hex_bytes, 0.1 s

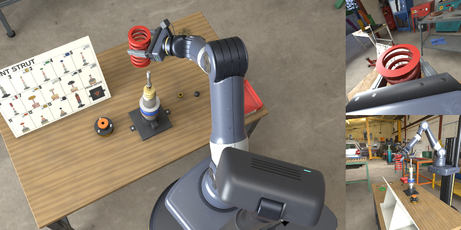R -83 1204 790, -87 37 32, 34 -1 94, 76. Base. Camera 1584, 3 92 39, 100 -4 0

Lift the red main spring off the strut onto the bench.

71286D8D88008008005C4800800800
